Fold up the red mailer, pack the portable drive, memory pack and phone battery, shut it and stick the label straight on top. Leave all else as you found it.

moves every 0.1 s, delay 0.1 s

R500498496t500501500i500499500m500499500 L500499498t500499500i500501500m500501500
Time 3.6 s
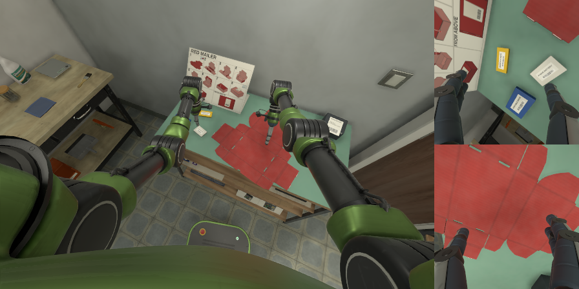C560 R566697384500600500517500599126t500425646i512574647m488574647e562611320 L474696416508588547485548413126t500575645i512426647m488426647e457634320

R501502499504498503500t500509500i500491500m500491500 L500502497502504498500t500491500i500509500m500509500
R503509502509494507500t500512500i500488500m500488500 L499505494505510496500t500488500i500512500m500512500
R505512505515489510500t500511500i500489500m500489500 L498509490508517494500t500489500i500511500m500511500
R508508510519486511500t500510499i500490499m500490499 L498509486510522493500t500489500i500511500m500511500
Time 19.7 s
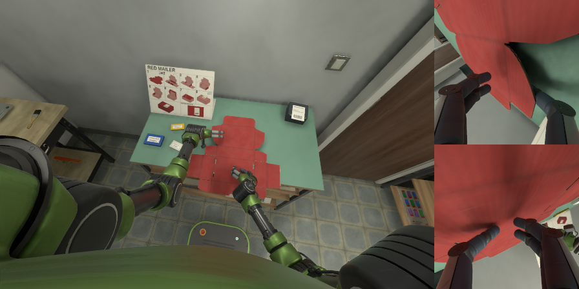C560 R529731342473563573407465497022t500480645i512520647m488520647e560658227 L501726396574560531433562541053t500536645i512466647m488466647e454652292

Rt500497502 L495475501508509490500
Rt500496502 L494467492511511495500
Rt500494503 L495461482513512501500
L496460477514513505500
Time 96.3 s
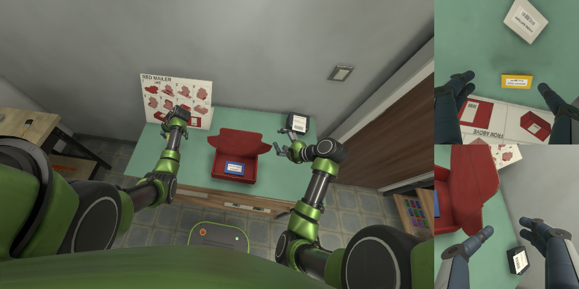C560 R569671356464545582532423556043t500469646i512529647m488530647e558658246 L438715388500599512400501496107t500563645i512439647m488438647e449650297

hold
hold
hold
hold
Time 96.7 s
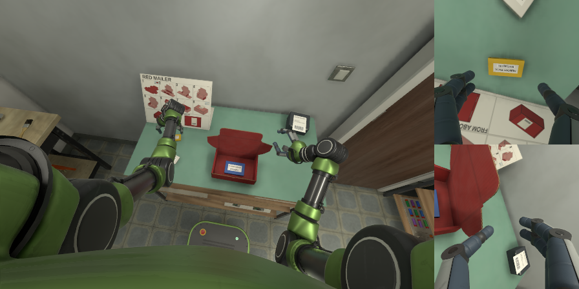C560 R569671355464545582532423556043t500469646i512529647m488530647e558658245 L431717396499599512400500493107t500563645i512439647m488438647e447645305

hold
hold
L501500500
hold
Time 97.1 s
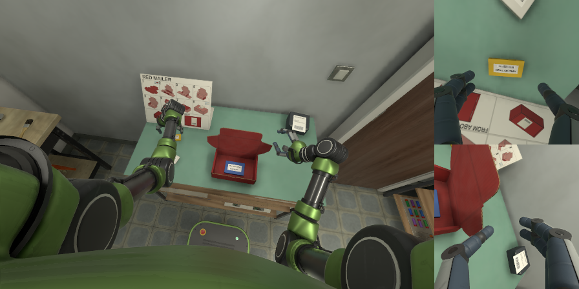C560 R569671356464545582532423556043t500469646i512529647m488530647e558658246 L431717396499599512400500493107t500563645i512439647m488438647e447645306

hold
hold
L502513499500499500500
L503527499
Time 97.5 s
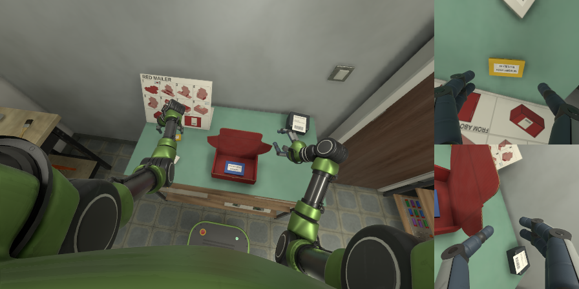C560 R568671356464545582532423556043t500469646i512529647m488530647e558658245 L431717396499599512400500493107t500563645i512439647m488438647e447645306

L503533499
L502529499
L501522499
L500518498
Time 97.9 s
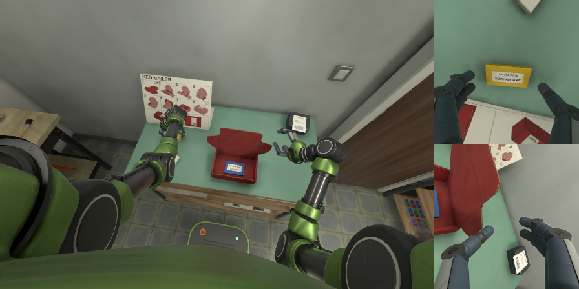C560 R569671356464545582532423556043t500469646i512529647m488530647e558658245 L432727396499599512400500492107t500563645i512439647m488438647e448643309

L500511498
hold
L500500499
L500499499500499500500t500494501i500504500m500504500
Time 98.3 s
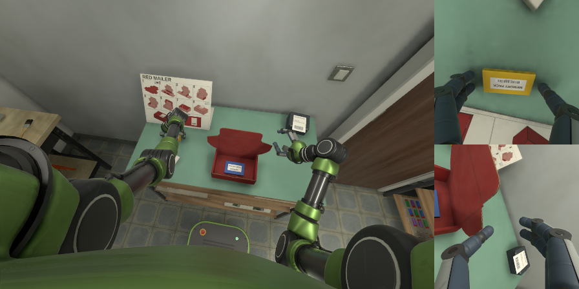C560 R568671356464545582532423556043t500469646i512529647m488530647e558658245 L432732396499599512400500492107t500563645i512439647m488438647e448641312

Lt500487501i500511500m500512500
Lt500487500i500512500
Lt500489500i500512500m500511500
Lt500499500i500502500m500501500
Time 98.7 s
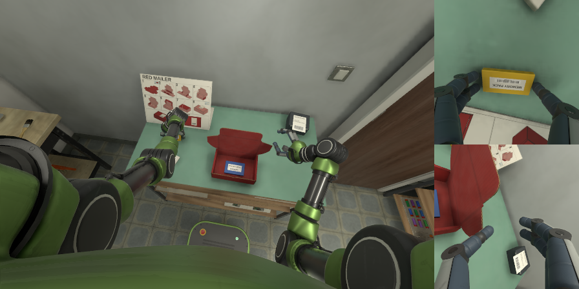C560 R568671356464545582532423556043t500469646i512529647m488530647e558658245 L432732396499599512400500491086t500551646i512447647m488448647e448641312

Lt500495500i500505500m500505500
Lt500491500i500507500m500508500
Lt500488499i500509500m500510500
hold
Lt500488499i500511500m500511500
hold
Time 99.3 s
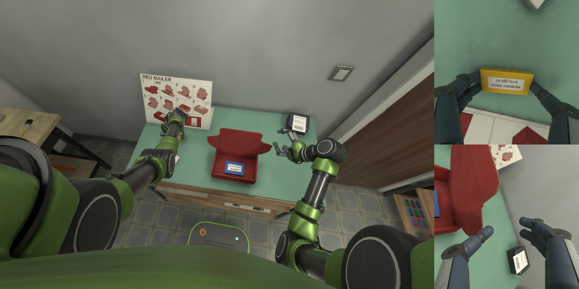C560 R568671356464545582532423556043t500469646i512529647m488530647e558658245 L432732396499599512400500491080t500548645i512450646m488450647e448641312

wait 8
L499499498
hold
hold
L500499499
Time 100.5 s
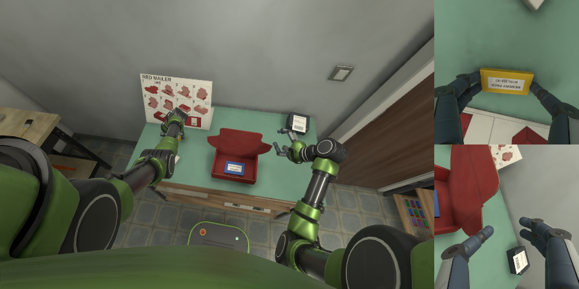C560 R569671356464545582532423556043t500469646i512529647m488530647e558658245 L432732396499599512400500491080t500548645i512450646m488450647e448641312

hold
L500497499
L501486498
L504475494500501500500
L513470482501502500500
L524472468501504500500
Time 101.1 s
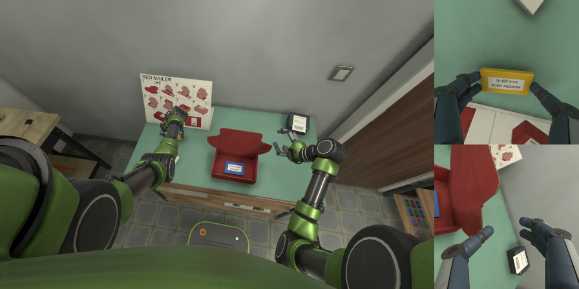C560 R569671356464545582532423556043t500469646i512529647m488530647e558658245 L433727395499599512400500492080t500548645i512451646m488451647e448643309

L533476457501505500500
L537479452500506500500
L539481451500506499500
L539481450500507499500
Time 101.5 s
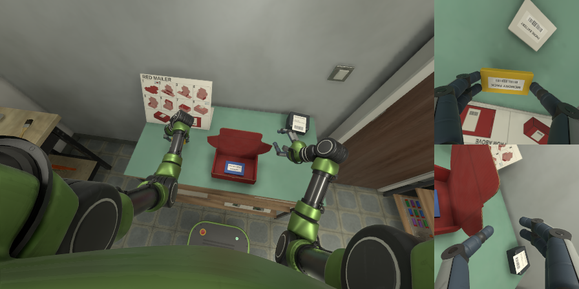C560 R568671356464545582532423556043t500469646i512529647m488530647e558658246 L444718381499599513400500498080t500548645i512451646m488451647e450652291

L539481451501507499500
L539482451501506500500
L541483454500506500500
L544485458500505500500
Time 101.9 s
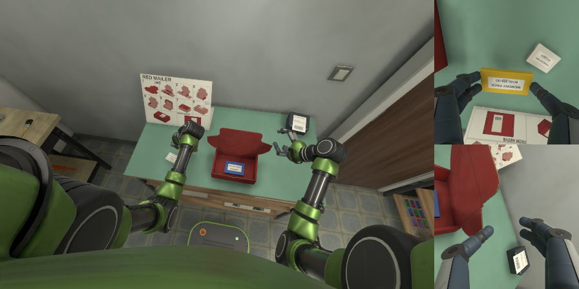C560 R568671356464545582532423556043t500469646i512529647m488530647e558658246 L458712364501599515400500506080t500548645i512451646m488451647e450657274

L549489465500505499500
L554493472500504499500
L559497479500504499500
L562498484500503499500
